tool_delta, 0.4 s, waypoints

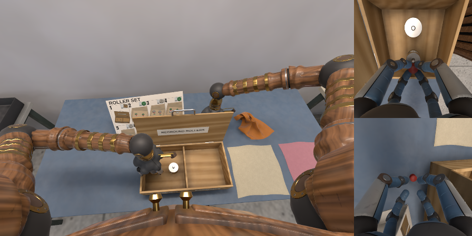R 203 847 427, 1 97 -26, -66 -18 -72, 40, tips 0 -29 179, 30 0 179, 0 30 178, -29 0 179. L -123 786 195, 0 100 0, 75 0 -66, 20, tips 0 19 178, 19 1 179, 0 -20 178, -20 0 178. Base. Camera 924, 0 86 52, 100 0 0

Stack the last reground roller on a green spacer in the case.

R500500500500500500499t500500500i499500500m500500500r500500500 L500501524500500500485t498484491i472501482m500523487r527500483
